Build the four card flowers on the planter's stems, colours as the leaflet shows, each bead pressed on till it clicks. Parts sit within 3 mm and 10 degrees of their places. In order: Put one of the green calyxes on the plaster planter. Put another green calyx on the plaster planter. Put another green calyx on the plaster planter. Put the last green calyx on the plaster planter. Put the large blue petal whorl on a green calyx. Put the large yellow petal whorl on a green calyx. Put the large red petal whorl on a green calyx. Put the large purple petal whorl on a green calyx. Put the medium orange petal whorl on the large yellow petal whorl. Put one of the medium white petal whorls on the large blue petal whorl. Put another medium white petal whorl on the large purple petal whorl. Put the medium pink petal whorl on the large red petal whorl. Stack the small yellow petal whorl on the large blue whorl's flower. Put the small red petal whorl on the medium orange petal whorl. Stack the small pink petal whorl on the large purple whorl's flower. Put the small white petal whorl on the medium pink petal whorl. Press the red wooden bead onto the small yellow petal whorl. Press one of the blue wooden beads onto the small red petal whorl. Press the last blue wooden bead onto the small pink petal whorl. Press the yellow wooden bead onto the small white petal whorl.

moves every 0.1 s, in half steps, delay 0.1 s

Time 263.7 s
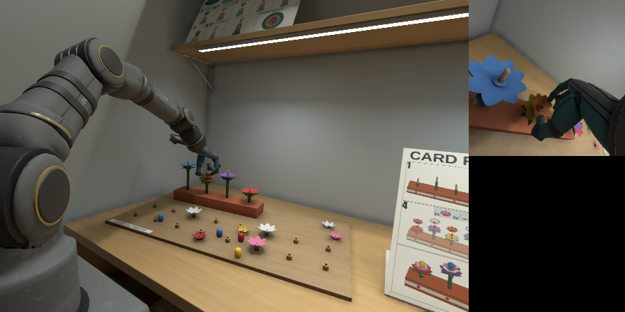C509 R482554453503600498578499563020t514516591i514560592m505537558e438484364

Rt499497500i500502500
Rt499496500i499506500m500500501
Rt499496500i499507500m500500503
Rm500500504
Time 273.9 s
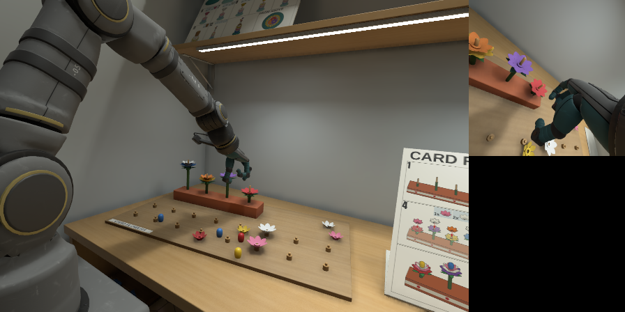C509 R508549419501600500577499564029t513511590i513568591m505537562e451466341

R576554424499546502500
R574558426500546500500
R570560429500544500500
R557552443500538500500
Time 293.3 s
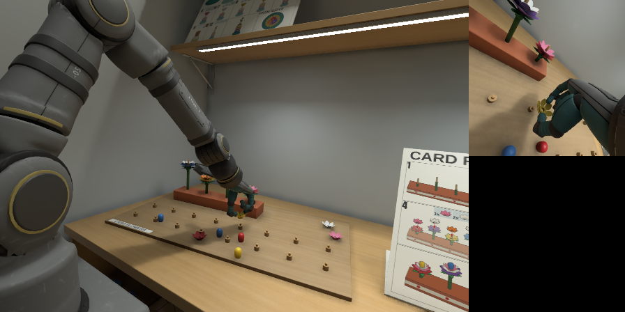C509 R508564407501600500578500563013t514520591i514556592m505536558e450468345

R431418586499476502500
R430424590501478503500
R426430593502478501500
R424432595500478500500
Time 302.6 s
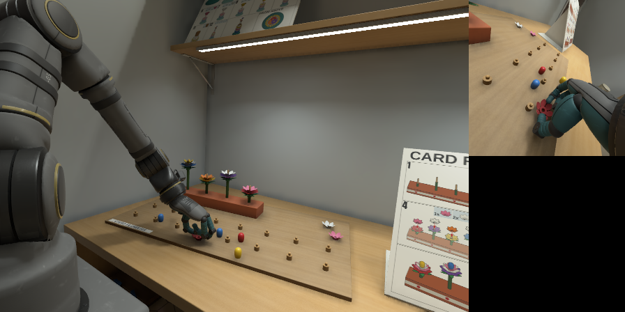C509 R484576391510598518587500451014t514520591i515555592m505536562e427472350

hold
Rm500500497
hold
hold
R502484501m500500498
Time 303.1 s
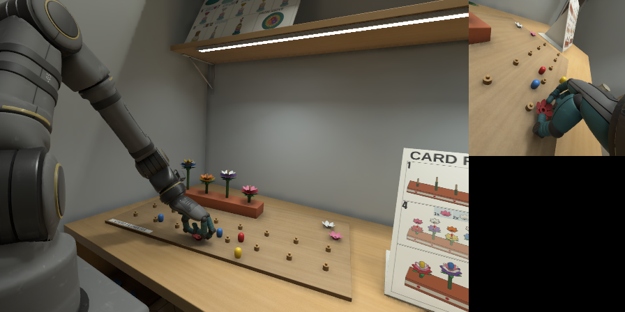C509 R484576391510598518587500451014t514520591i514556592m505536559e427472350

R501464503500498500500
R501430517500490500500
R500408538500480500500
R501400566500474500500
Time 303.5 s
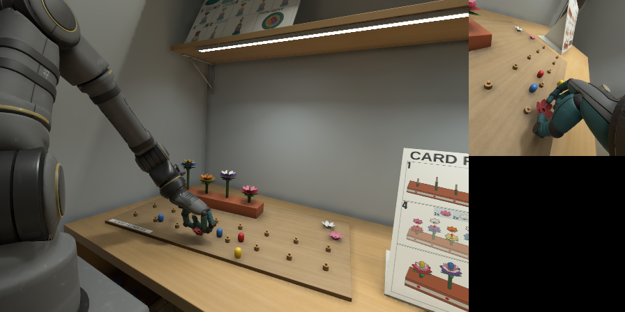C509 R484571392510598518588500452014t514520591i514556592m505536557e428470346

R498408586500470500500
R498422605500470500500
R498434613500470500500
R498444620500470500500
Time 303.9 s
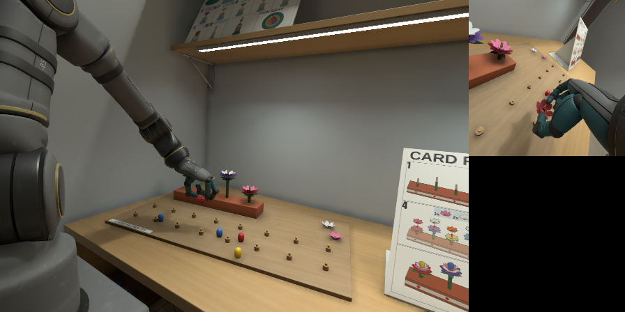C509 R483554406507598519595500468014t514520591i514556592m506536557e432466341

R497452621502470501500
R496460625502468501500
R497468628502468501500
R496478630500468500500
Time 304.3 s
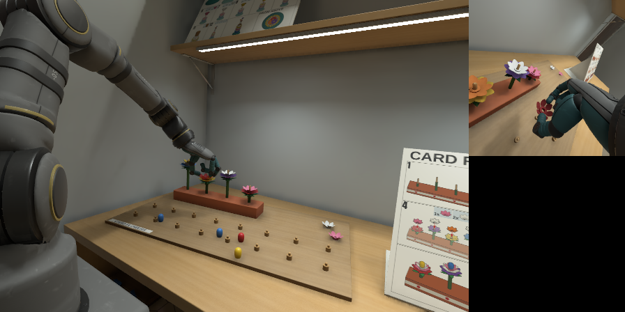C509 R482545427503598520599500485014t514520591i514556592m506536557e432471349

R497486628502470501500
R498498607502476501500
R500504580502482501500
R502506545502490501500
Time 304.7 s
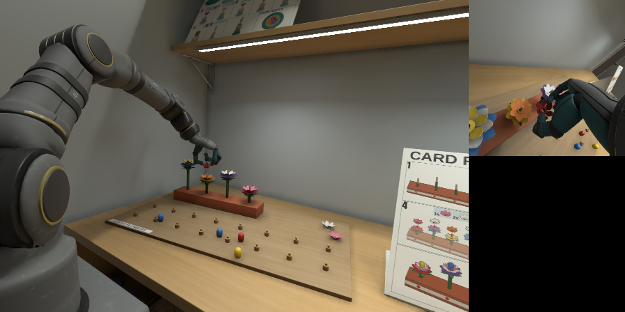C509 R481542449499598520600500503014t514520591i514556592m506536557e435481361

hold
hold
hold
R503512499504498499500
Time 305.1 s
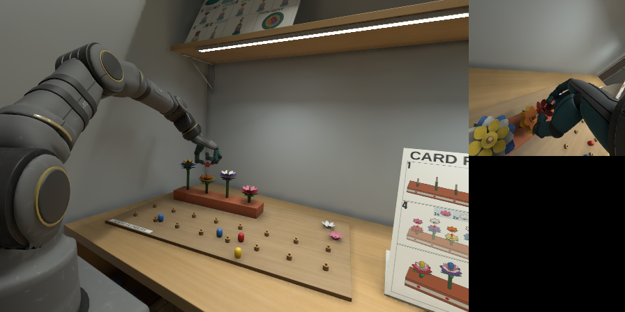C509 R481543455498598520600500508014t514520590i514556592m506536557e437485365

R502526501507498498500
R501534498
R501536498
R501536498
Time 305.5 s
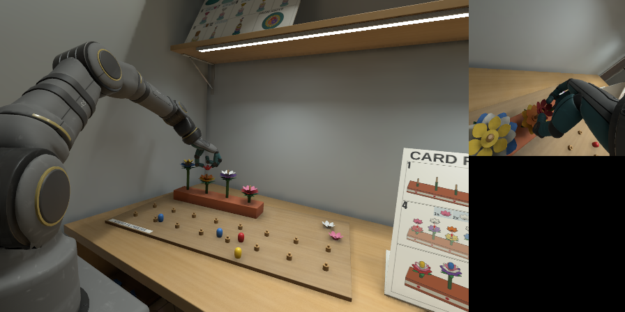C509 R481547455499597523600499509014t514520590i514556592m506536557e436485365

R503536499
R503524499i500499500
Rt500499500i500501500
Rt500498500i500502500
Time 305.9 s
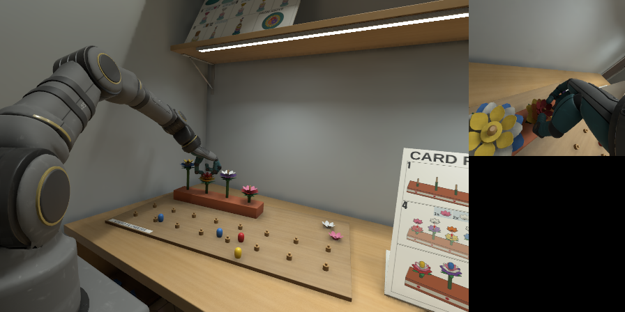C509 R481553455499597523600499509014t514520590i514556592m506536557e435486366

Rt500497500i500502500
Rt499495500i499507500m500500502
Rt499495500i499507500m500500503
Rt499497500m500500504
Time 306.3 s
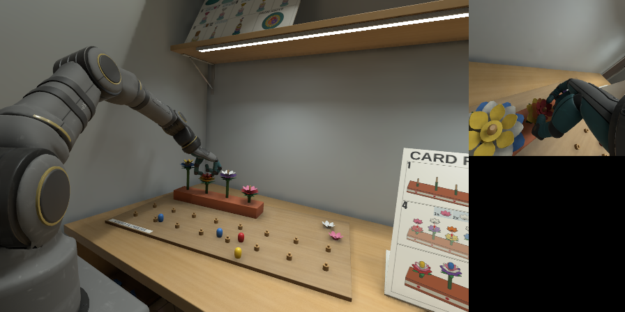C509 R481553455499597523600499509019t514517590i514559592m505536558e435487366

Rt500499500
Rm500500502
hold
hold
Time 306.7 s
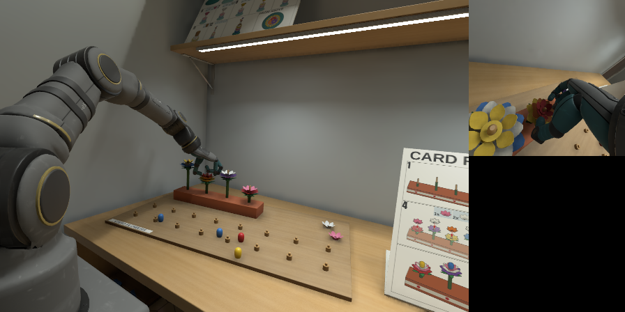C509 R481553455499597523600499509024t513514590i513564592m505536561e435487366

R500484500
R505466497
R531442483497500501500
R561432464494500500500
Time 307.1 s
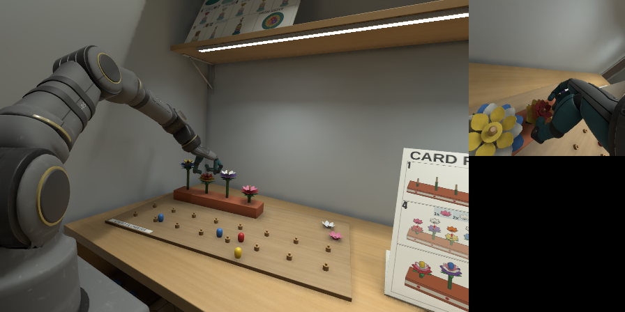C509 R481551455499597523600499509024t513514590i513564592m505536562e436486366

R593446445492500499500
R609470433492500499500
R618492430492500499500
R619504428492498499500
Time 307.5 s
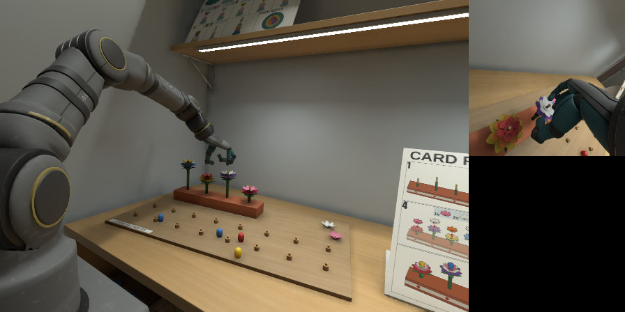C509 R494542447499598519600499509024t513514590i513564592m505536562e441480361

R619514428492498499500
R619520428492498499500
R619524428492500499500
R618528430492500499500
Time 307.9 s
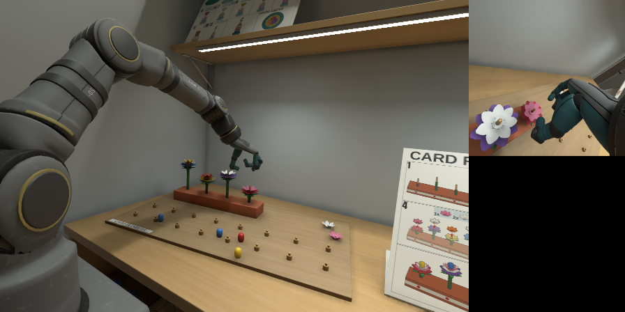C509 R515543434499599514600500510024t513514590i513564592m505536562e449478358

R617532430492500499500
R616536431492500499500
R614542431492500499500
R613544433492498499500
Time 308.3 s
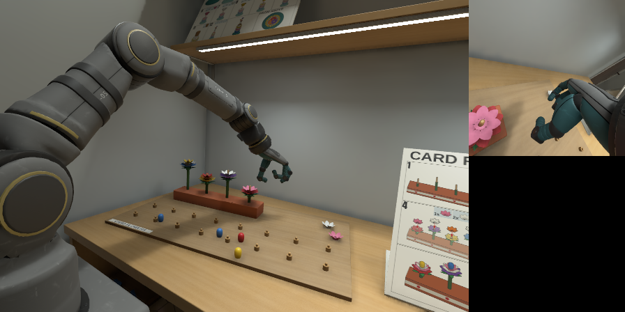C509 R535549422499600509600500510024t513514590i513564592m505536562e459480357

R612548432492498499500
R611552434492498497500
R608560435492500497500
R603562438494500498500
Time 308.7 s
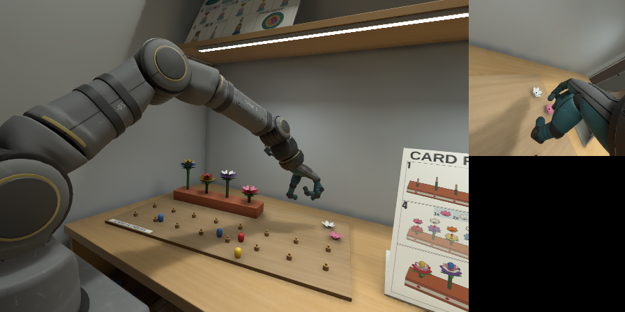C509 R555557410499600504599500511024t513514590i513564592m505536562e471486356

R584556450494500500500
R561542462
R532526479
hold
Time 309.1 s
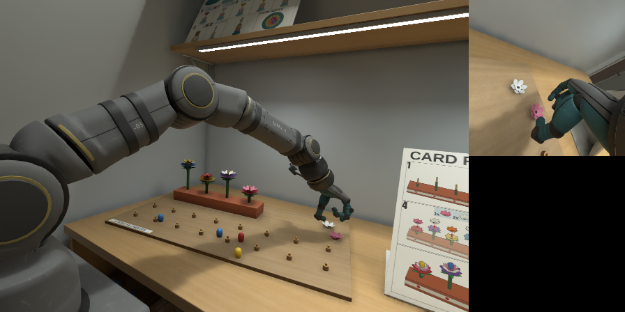C509 R571567401499600500599501511024t513514590i513564592m505536562e482496355

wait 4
R500498500
hold
R500498500
R500498500
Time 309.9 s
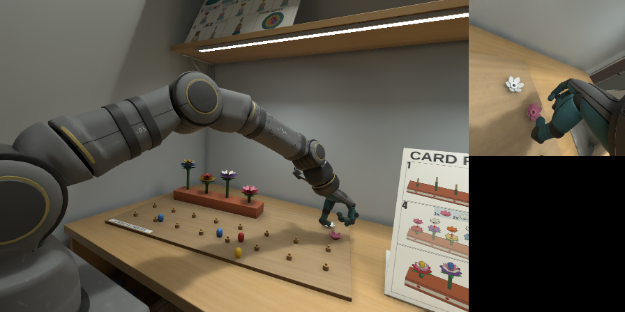C509 R572569400500600500599500511024t513514590i513564592m505536562e483497355

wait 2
R502516501500504500500
R501532503500508500500
R501542503500508500500
R499540502
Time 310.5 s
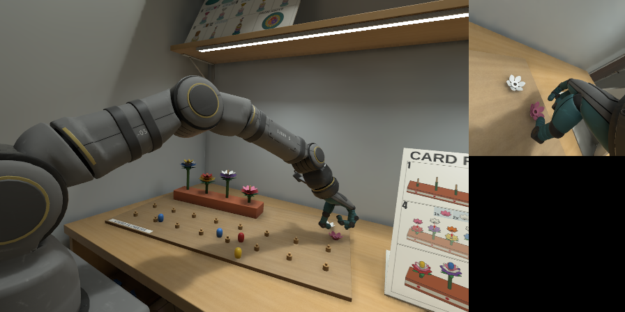C509 R572572400500600500600500508024t513514590i513564592m505536562e484499355

R500526500
hold
hold
Rt500503500i500497499
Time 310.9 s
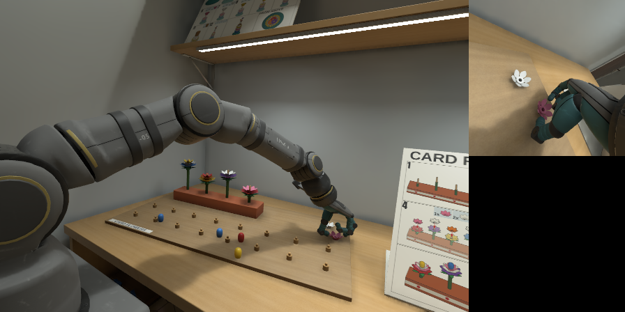C509 R572576400500600500600500507024t513514590i513564592m505536562e484502357

Rt501505500i501495500
Ri501495500
Rt500503500i500495500
Ri500495500
Rt500502500i501495500
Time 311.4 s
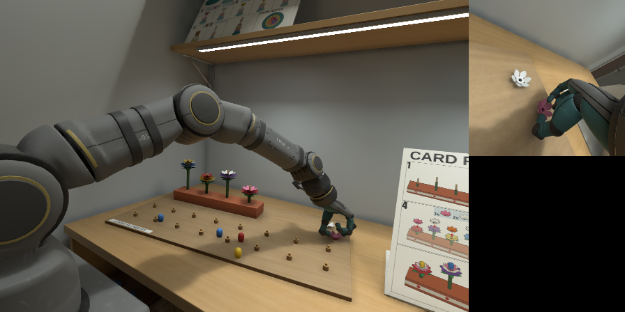C509 R572576400500600500600500507017t514518590i514559592m505536562e484502357

Rt501503500i501495500
Rt500501500
Ri500498499
Rt500502499m500500498
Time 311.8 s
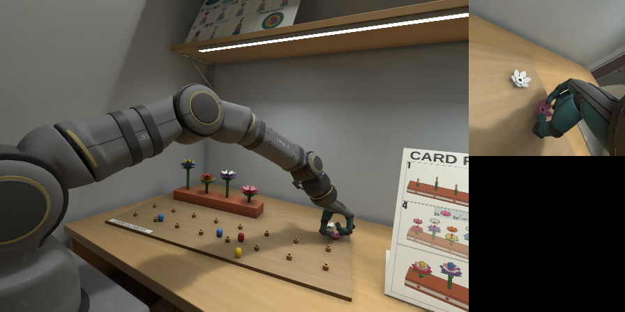C509 R572576400500600500600500507014t514519591i515555592m505536562e484502357

hold
Rm500500497
hold
hold
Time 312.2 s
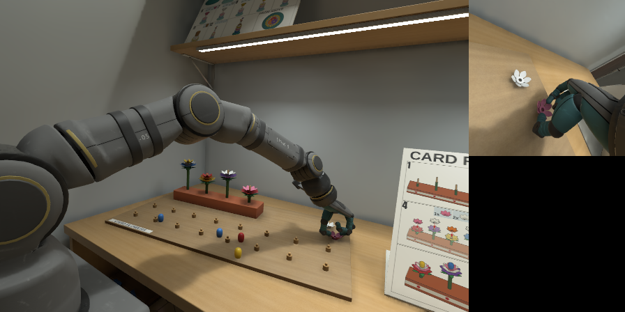C509 R572576400500600500600500507014t514520591i514556592m506536559e484502357

Rm500501498
hold
R501500498
hold
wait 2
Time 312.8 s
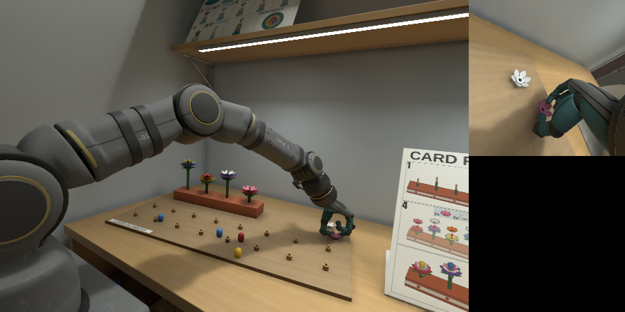C509 R572576400500600500600500507014t514520591i514556592m505537557e484501357

R500484500
R497466503
R478438516500488500500
R454420529500474500500
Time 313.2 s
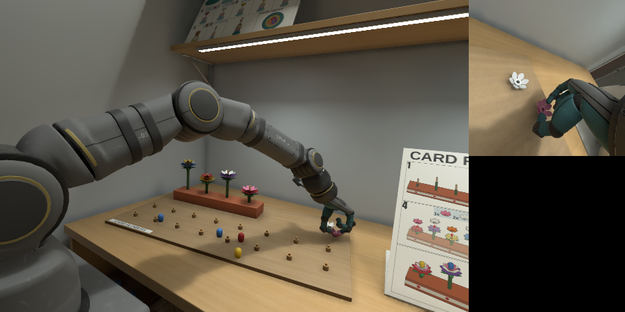C509 R572573400500600500600500507014t514520591i514556592m505537557e484500356

R428414543500462500500
R414420553500458500500
R406428559500458500500
R404436560500458500500
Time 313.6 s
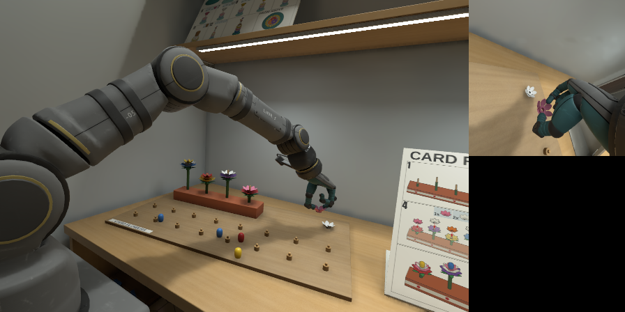C509 R560559408500600500596500528014t514520591i514556592m505537557e477488353

R401440562500458500500
R401444564499458502500
R398448565499460502500
R398452565499460502500t499500499
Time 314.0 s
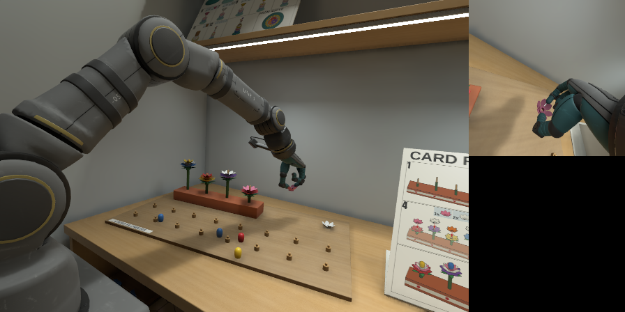C509 R543548419500600500586500552014t514520591i514556592m505537557e470479350

R396456564499458502500
R395458566499458502500
R395462566500458500500
R395466568502460501500
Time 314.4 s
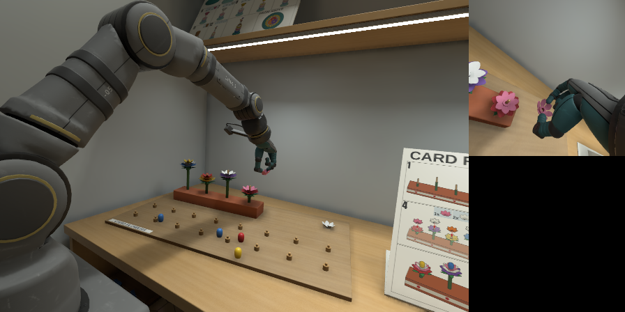C509 R524541430500600499570500571015t514519590i514556592m505537557e465475348

R393476567500458500500
R395484566499460502500
R411494557499466502500
R433500541501476503500
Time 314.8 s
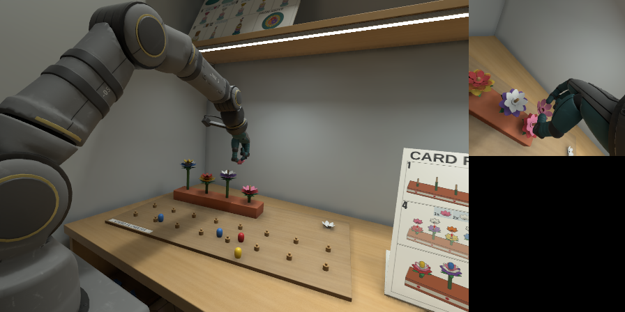C509 R506536442500600499550500586015t514519590i514555592m505537557e462474348

R463502521502486501500
R484500509
R497500503500498500500
hold
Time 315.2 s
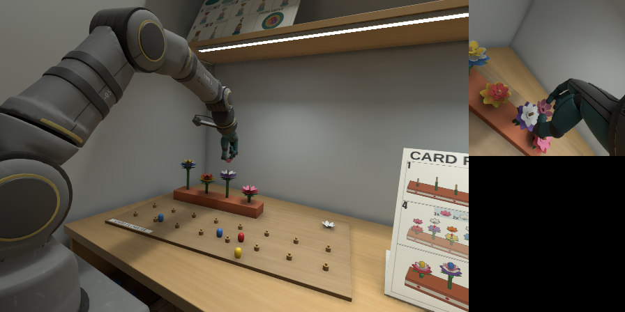C509 R499537446500600500543500590015t514519590i514555592m505537557e461475350

hold
R503512499507502504500
R503524497510504508500
R503534497510504508500
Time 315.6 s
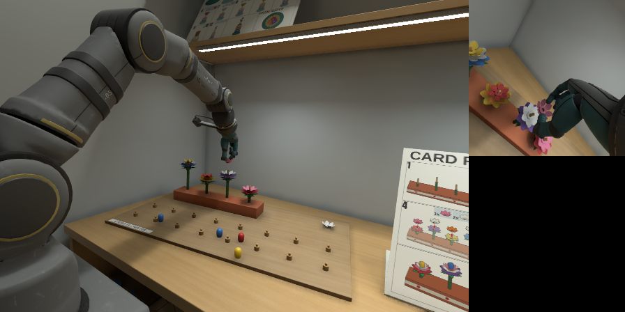C509 R499538446499600501543499590015t514519590i514555592m505537557e461475350

R504536499
R502538501
R502536501
R501524498i500499500
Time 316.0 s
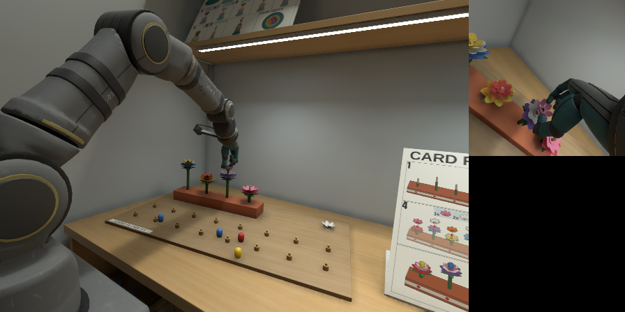C509 R499544446496600505545497589015t514519590i514555592m505537557e462475350

Rt500499500i500501500
R501502498t500498500i500502500
Rt500497500i500503500
Rt499494500i499508499m500500502
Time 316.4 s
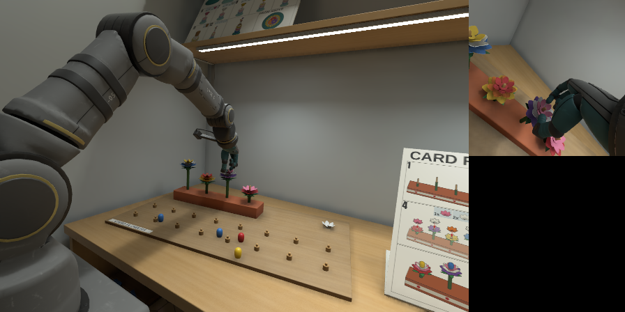C509 R499547446496600505545497589017t514518590i514557592m505537557e463476351

Rm500499503
Rt500498500m500499504
hold
Rm500500502
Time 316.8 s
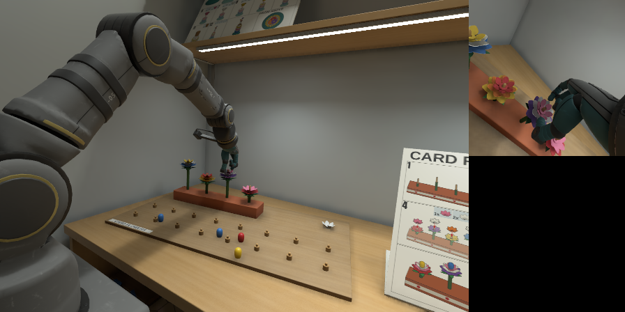C509 R499547446496600505545497589024t513513590i513564591m505536561e463476351

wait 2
R500482500
R505466497500504500500
R529450489502516501500
R557448475504532501500
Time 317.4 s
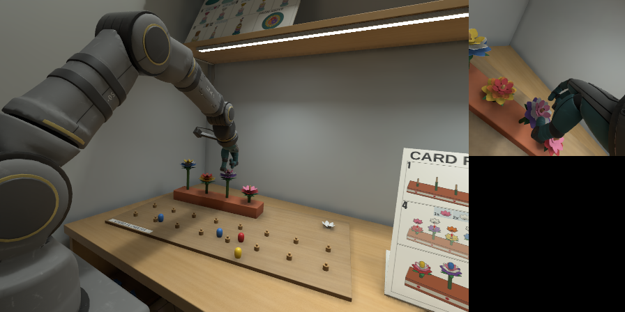C509 R499544446496600505545497589024t513514590i513564591m505536562e462475350

R586468464505542504500
R601496456505546504500
R608522454505546504500
R608534454505546504500
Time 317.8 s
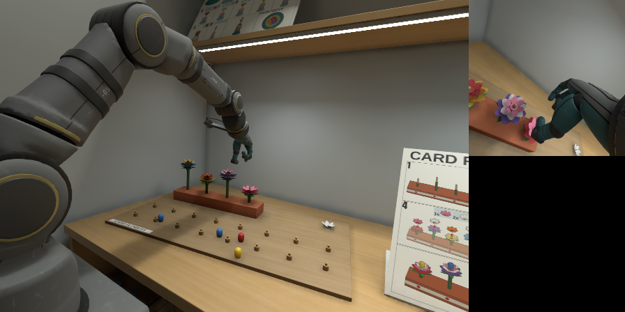C509 R511538441496600508563496577024t513514590i513564591m505536562e462474349

R606540454505548504500
R606544454505548504500
R604548455505548504500
R603550457505546504500
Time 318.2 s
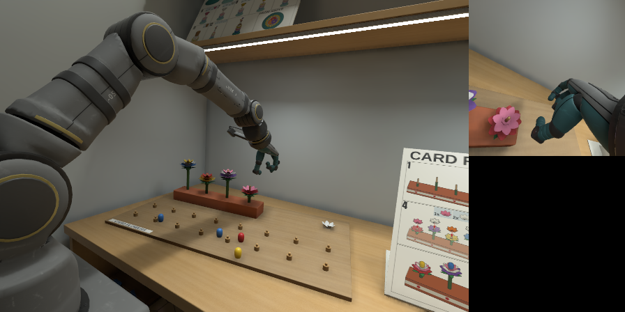C509 R530545433496599512583496556024t513514590i513564591m505536562e465478351

R601552456505546504500
R601554456506546502500
R601554456506546502500
R601556456504546501500
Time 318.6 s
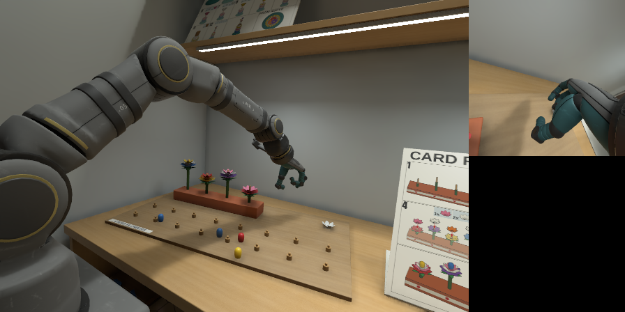C509 R548554426497599516595497531024t513514590i513564591m505536562e471485356

R601556456505546504500
R596556459505546504500
R580546464505538504500
R560536474504528501500
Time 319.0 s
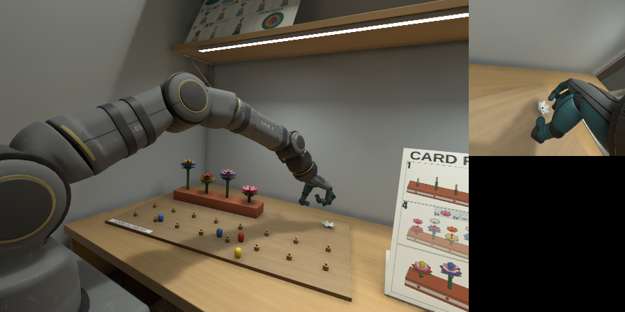C509 R566564418500598519600499503024t513514590i513564591m505536562e479499359

R534518486502516501500
R515508494
hold
hold
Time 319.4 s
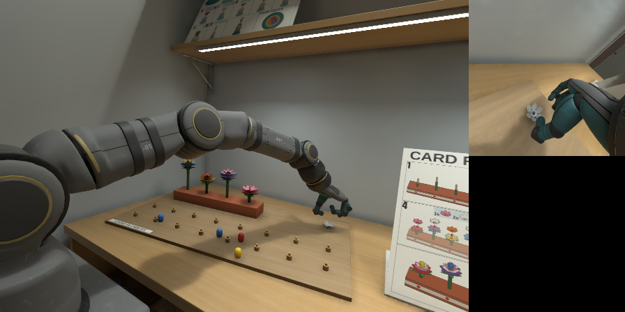C509 R574569415501598520600501490024t513514590i513564591m505536562e485509359

hold
hold
R501516504
R499530508
R501542509
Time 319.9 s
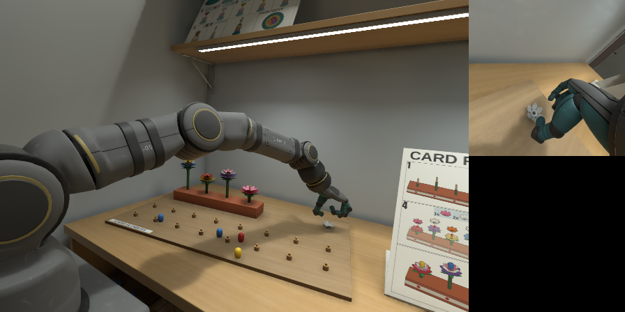C509 R574570415502598521600500490024t513514590i513564591m505536562e485509359

R502536507
R501524504
hold
hold
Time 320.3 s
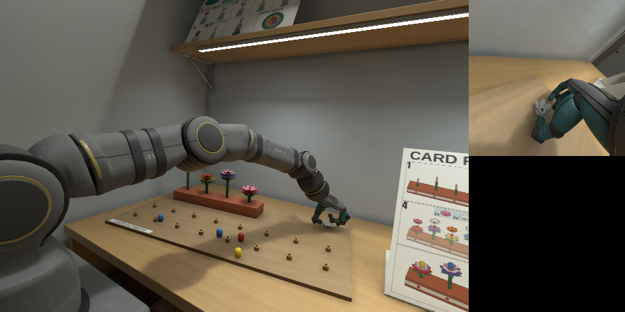C509 R574576417502598520600500490024t513514590i513564591m505536562e486514360

R500500500t500502500i500498500
Rt500504500i500495500
hold
Rt500503500i500496500
Ri501496500
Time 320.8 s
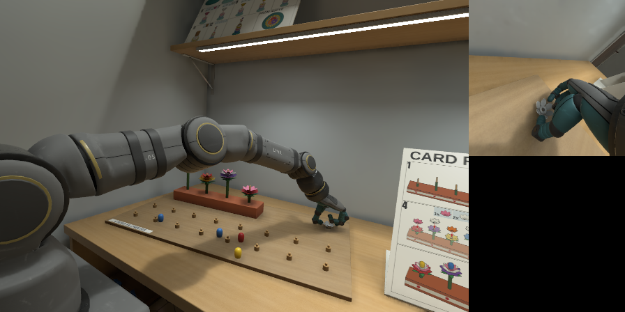C509 R574576417502598521600500490019t513517590i514560591m505536562e486515360

Rt501502500i501496500
Rt501503500i501496500
Rt501504500i500496500
Rt500501500i500499500
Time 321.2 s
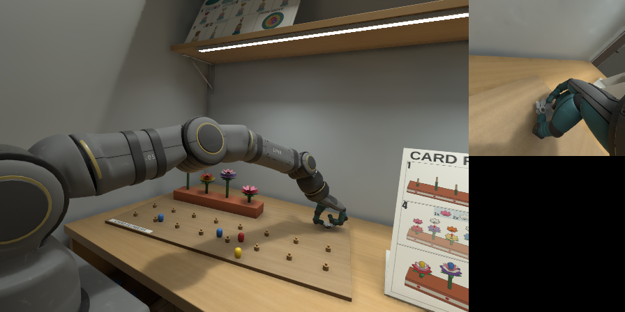C509 R574576417502598521600500490015t514519590i515556591m505536562e486515360

Rt500501499i500498499m500500498
Rt500502499i501497499
Rm500500497
Ri500497499
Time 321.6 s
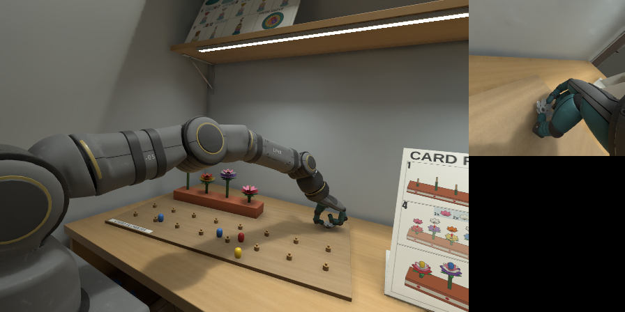C509 R574576417502598521600500490014t514520590i515556591m505536560e486515360

Rm500500498
hold
hold
R500482500
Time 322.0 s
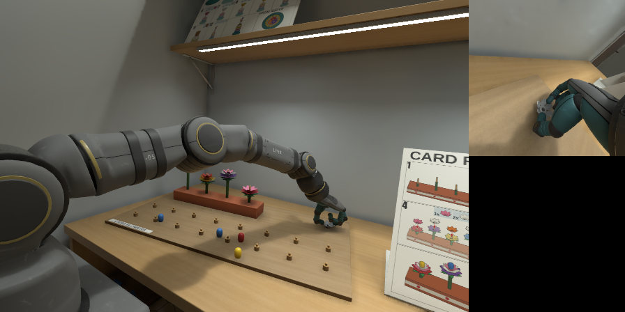C509 R574576417502598521600500490013t514521591i514556592m506536558e486515360

R496462501
R466438512500496500500
R433428524500494500500
R402424534500490500500
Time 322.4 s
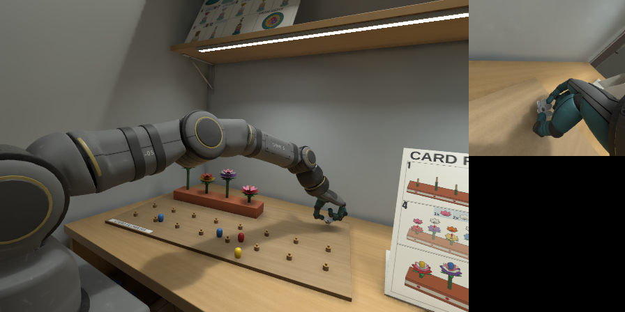C509 R572571417502598521600500491013t514521591i514556592m506536558e484510360

R387430540500490500500
R382438543500488500500
R382444543498488499500
R380448544499490502500
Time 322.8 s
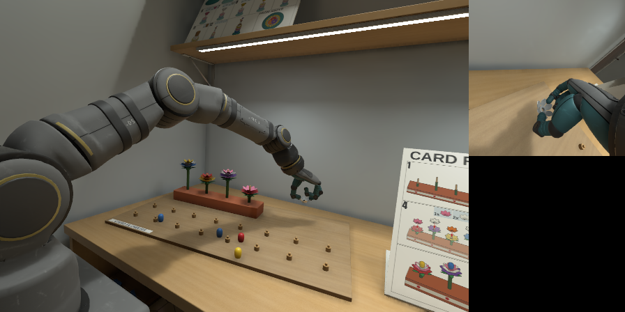C509 R554559424501598521600500497013t515521591i514556592m506536558e470493362

R378452543499490502500
R375458545499490502500
R380464542498488499500
R399476538500490500500
